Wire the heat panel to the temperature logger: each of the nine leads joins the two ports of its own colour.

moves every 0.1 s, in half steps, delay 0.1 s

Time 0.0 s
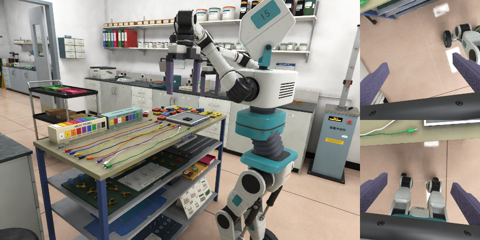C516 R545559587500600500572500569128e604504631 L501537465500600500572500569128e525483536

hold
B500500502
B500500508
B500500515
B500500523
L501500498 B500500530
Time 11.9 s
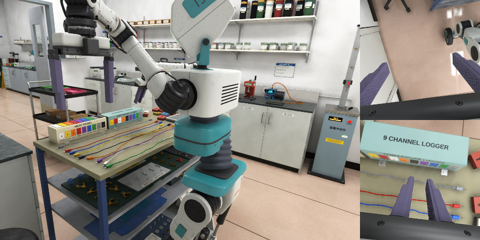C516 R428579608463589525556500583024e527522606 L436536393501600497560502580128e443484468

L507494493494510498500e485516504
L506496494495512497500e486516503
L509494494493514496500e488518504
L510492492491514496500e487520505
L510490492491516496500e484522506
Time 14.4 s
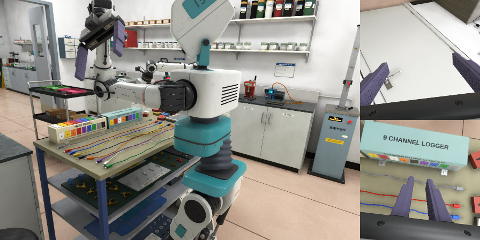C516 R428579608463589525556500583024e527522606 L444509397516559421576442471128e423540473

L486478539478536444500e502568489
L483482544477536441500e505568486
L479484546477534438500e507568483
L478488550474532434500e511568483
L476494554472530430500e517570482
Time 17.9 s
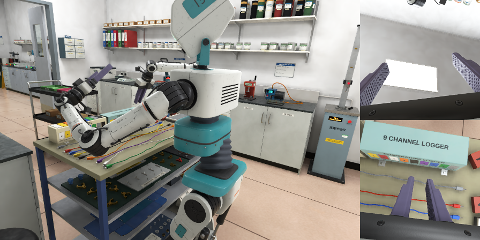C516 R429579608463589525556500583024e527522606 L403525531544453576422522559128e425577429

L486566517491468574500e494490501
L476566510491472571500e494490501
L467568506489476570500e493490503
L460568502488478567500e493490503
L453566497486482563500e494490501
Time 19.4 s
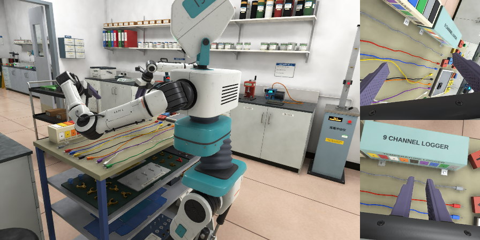C516 R429579608463589525556500583024e527522606 L390577537518571568496431572128e419564438

L489528495470520548500e491474520
L484520492473518544500e493476517
L480512491475516541500e494476515
L480506491477516538500e495478514
L480504491478514536500e497484512
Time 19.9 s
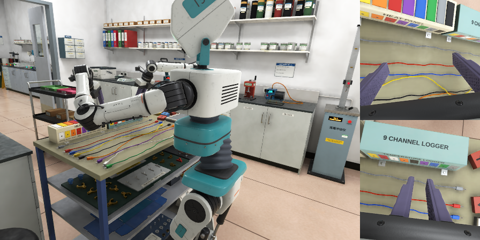C516 R429579608463589525556500583024e527522606 L385582535495588546534458584128e417557443

L478500490480512533500
L478494490481510528500
L482492490482510527500
L483492493484510523500
L483490493487508520500
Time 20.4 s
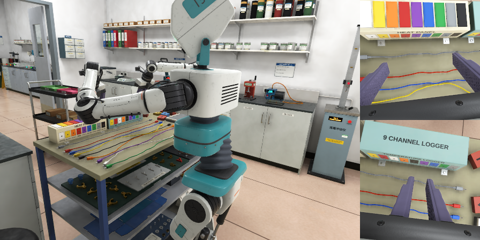C516 R429579608463589525556500583024e527522606 L380581533474591532551485584128e416552446

L487490494489506517500
L489492495493504514500
L492494497492504512500
L492494497494502508500
L496496499497502505500
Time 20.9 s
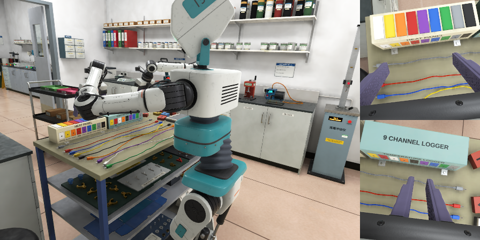C516 R429579608463589525556500583024e527522606 L377579531463589526556499583128e415549447

hold
L500500500
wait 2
R502502504500506500500 L498502496500494500500e502508504
R504506508499514502500 L494506494502486501500
R505512513501524503500 L490512490502478501500
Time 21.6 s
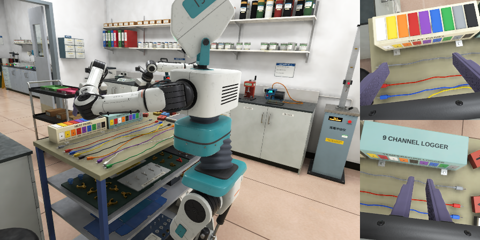C516 R429579608463589526559500581024e527522606 L376579531462589525554500584128e416550447

R510516521502530501503 L485516483500470500460
R513518523500532500500 L481520478500466500460
R515522527499534502500 L479522478502466501460
R516524530501536503500e491502496 L479524478502466501500
R516524530502536501500 L480524477502466501460
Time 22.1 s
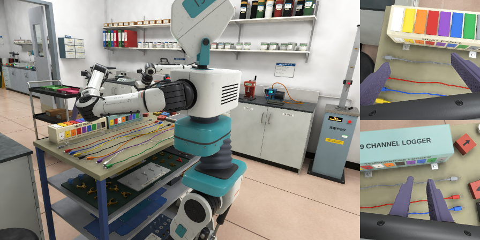C516 R432584615471589536580502560027e525524605 L371584526455589513527499596100e416552449

R514520529502534501500 L478522475502468501460
R516522530501534503500 L478522475502468501460e499494502
R517524528501534503500 L480524477502466501460e499492502
R516522530502534501500 L480522477502466501467e499492504
R514522529502534501500 L479522478502466501500e500490507
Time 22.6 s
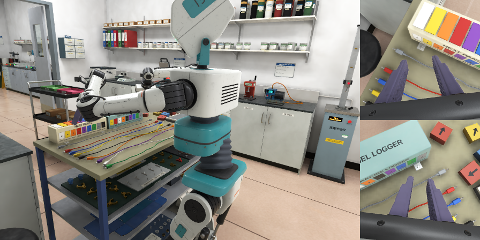C516 R437591623483588545595503530027e522526603 L365591519453588499494497600031e416551450

R517524528500534500500 L477522477501466503500e502496511
R517524528502534501500 L478522475501466503500e503500514
R515522527502534501500 L480522477502466501500e503496514
R514522529502534501500 L480522477502468501500e502490516
R516520530502534501500 L480520477501468503500
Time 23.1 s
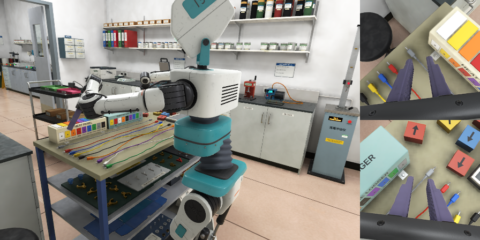C516 R441597631499587549600503497027e516530600 L359597513454587485462496592027e417550454

R517518528502534501500 L480518477501466503500
R515516527502534501500 L480516477499466502500
R514518526502534501500 L480516479499466502500
R511524522502532501500 L484522484502468501500
R509532516502526501500 L489532488502476501500
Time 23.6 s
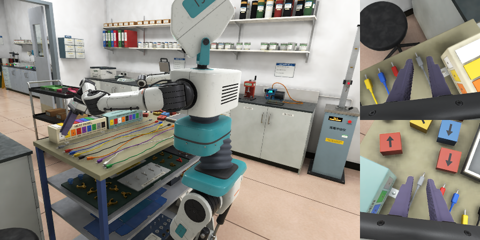C516 R445602639514587547593504464027e509535595 L354602506460587470434495575027e420549463

R504536508502516501500 L494538491499486502500
R502530504502508501500 L498532496499494502500
R501520503 L498520499
hold
R498502499
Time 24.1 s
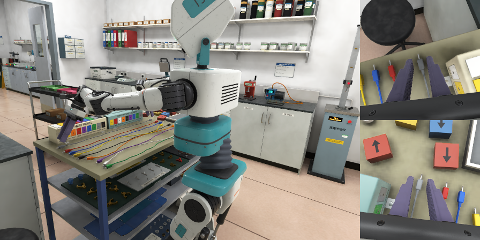C516 R447610640519587546589505454027e506539593 L352610505463587467427495568027e421551466

hold
hold
R500506500 L500508500
R500514500500498500500 L500516500500498500500
R500526500 L499528502
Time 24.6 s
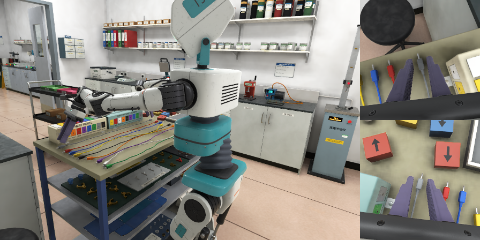C516 R446611640518587546589505455027e506540593 L352612505463587466427495568027e421552467

R499534502 L499534502
R497530501 L499528502
R498520499 L499520502
hold
hold
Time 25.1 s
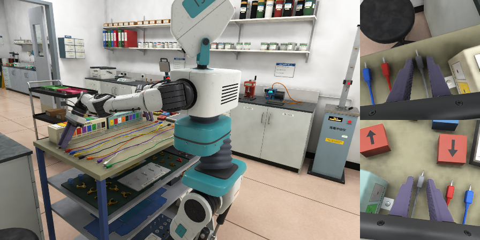C516 R446617640518587547589505455027e505544591 L352618505463586466427495568027e423554469

hold
R500504500500500500473 L500504500500500500473
hold
hold
hold
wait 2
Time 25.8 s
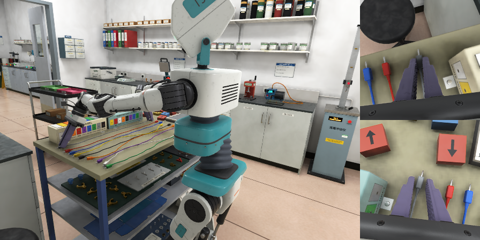C516 R446618640518587547589505455012e505544591 L352618505463586466427495568012e423554469

hold
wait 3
R499490502500492500500 L497490501500506500500
R499476502500484500500e522474525 L499476502500514500500
R497456501500476500500e532462531 L506456509501524498500
R497444498498468499500e537460535 L513446521501532498500
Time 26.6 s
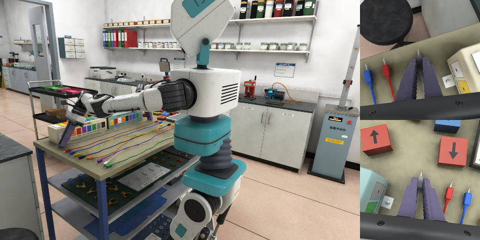C516 R446614640514586548593505463012e510539596 L352614506460586469432495573012e420553463

R495444497499464497500e540460530 L520442535498536499500
R492446497499462497500 L530446549498538499500
R491464496499462497500 L534462557498538499500
R489480495498462499500 L535480560497536501500
R489492495500462500500 L536494561498536499500
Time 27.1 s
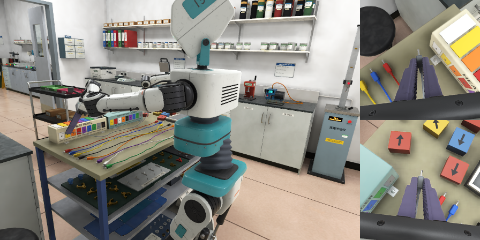C516 R444601639498586550600503498012e520531603 L359601518452586484462496592012e418550459

R489498495500462500500 L538498562498538499500
R489502495499464497500 L538500562500538500500
R489500495499464497500 L537500563500538500500
R490500493500462500500 L536502561498538499500e507508512
R490500493500462500500 L536500561500536500500
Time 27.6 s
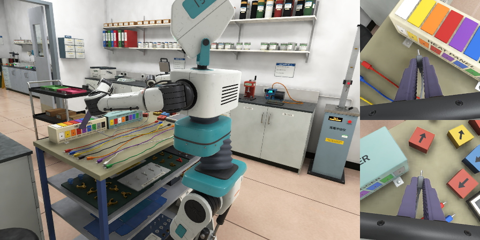C516 R441600638482587546594502533012e529531607 L370600535450586501498498600012e419550462

R489502495500462500500 L538500562500536500500
R489502495501462498500 L536500561499538502500
R489500495501462498500e522496507 L535500562500538500500
R489502495500462500500 L535502562500538500500
R488510497500462500500 L530510556499536502500
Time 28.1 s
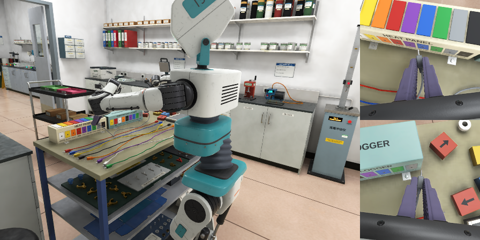C516 R438600636467586537576501565012e535531610 L380600552453586518533499594012e421550466

R487520498501464498500 L522520549499534502500
R489530502503474499500 L513532535500528500500
R492536502502482501500 L507538522500518500500
R494528501 L502530511500508500500
R497518501 L501516506
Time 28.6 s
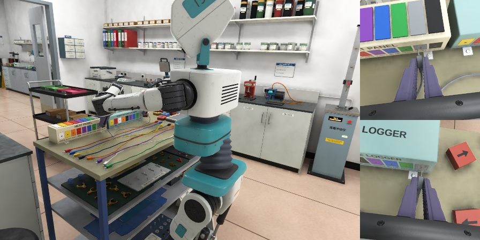C516 R435608636458586528556500583012e537536610 L385608562458586528556500583012e423553469

R498508499 L499508502
hold
hold
hold
R498500503 L498500499
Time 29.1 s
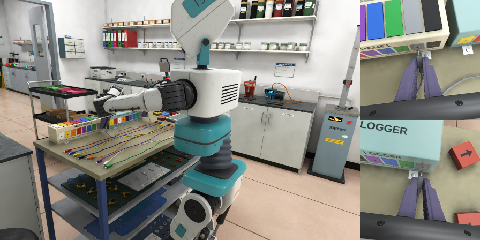C516 R435609636458586529556500583012e536537610 L385609563458586529556500583012e423554469

R497500505 L494502501
R491500506 L489502505
R487500508 L487500508
R487500508 L486500510
R486500510 L484500509
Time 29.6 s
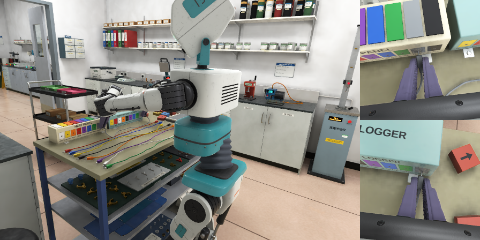C516 R432609638458586528556500583012e534537609 L382609564458586529556500583012e424553471

R489500509 L488500507
R493500507 L489500505
R494500506
hold
hold
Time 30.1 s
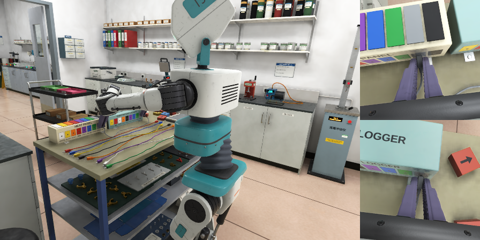C516 R431609639459587528556500583012e532538609 L381609565458586529556500583012e425553473

hold
R494500506 L493500503
R493500507 L491500503501500503500
R490500508 L489500505
R490500508503500502500 L487502505502500504500
R491500506504500505500 L487502505504500505500
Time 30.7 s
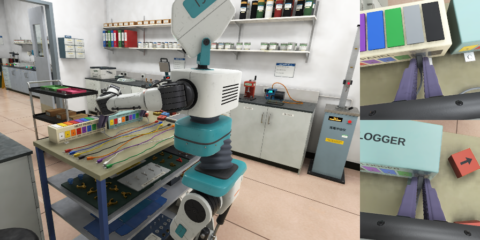C516 R431609639459587528556500583012e531538608 L381609565458586528556500583012e425553473

R491500506503500507500 L488502507506500506500
hold
hold
R495500504502500501510 L493500503502500501510
R499500502500500500508e502492501 L497500501500500500508
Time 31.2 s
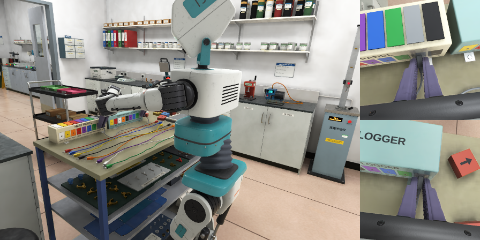C516 R431609639457586529556500583012e532538609 L381609565458586530557499582012e424553472

R500500500 L500500500
hold
hold
R500502500 L500500500
hold
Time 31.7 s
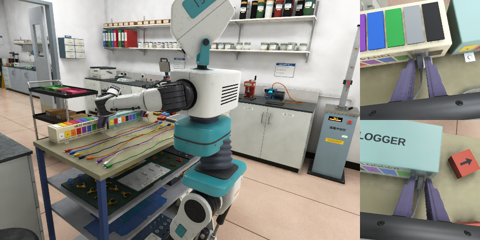C516 R430609639457586529556500583020e532537609 L381609565457586530557500582020e424553472

hold
hold
R504488498500506500500 L501488498500494500500
R508476496500514500500 L504476493500484500500
R516466491500524500500 L510464482500474500500
R525462488500534500504 L511462466500468500505e497490501
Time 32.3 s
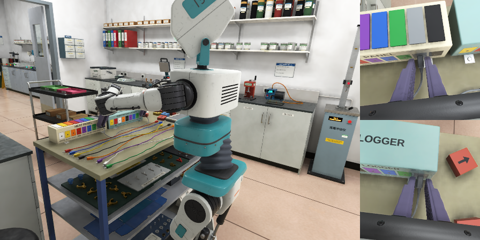C516 R432606638459586532562500578020e533534609 L381606564455585526549500587020e424551472

R532470485500538500500 L506472448500464500500e493498488
R534484485498538499500 L500486435501462498500e489502478
R532496488498538499500 L493496432499462497500e490504479
R528500490498538499500 L488500432498462499500
R526500494501538498500 L484500434498462499500
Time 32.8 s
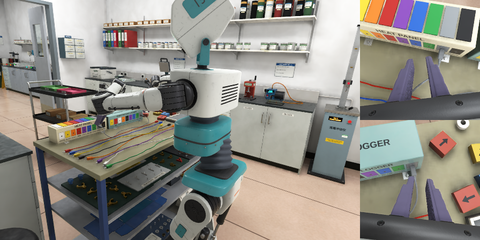C516 R440601635473586544586501551024e532531609 L381600548450586509516499599025e422551467

R523500494501538498500 L482502434498462499500
R521500495498538499500e478496490 L482500434498462499500
R521502495498536499500e476494489 L482500434498462499500e492494483
R521500497500536500500e476496489 L480500436500462500500e491484482
R522500496500538500500 L480502436500462500500e491486482
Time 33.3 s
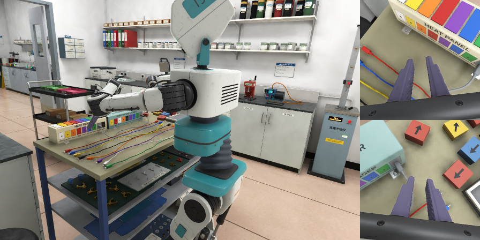C516 R447601633491586550598500518024e526530606 L376601530450586490480499598025e419550462

R521504495500538500500 L482504434498462499500e492484480
R521508495498538499500 L480506433498462499500e492488483
R522512496498538499500 L480512436500462500500
R522520496500538500500 L482520437501462498500
R521524495500536500500 L482526434501462498500
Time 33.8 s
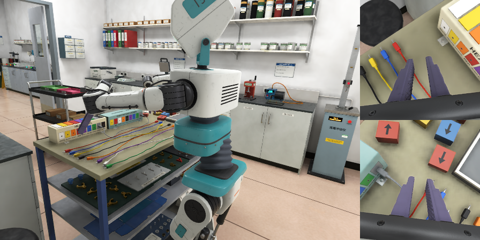C516 R453603632510587549598500481024e520532603 L371603512457586473446499584025e417549457

R521526495500536500500 L483528436500462500500
R519526496500538500500 L483526443500462500500
R517522497500536500500 L485522451498464499500
R511516498500526500500 L489516466498474499500
R507510497500516500500 L496508481500484500500
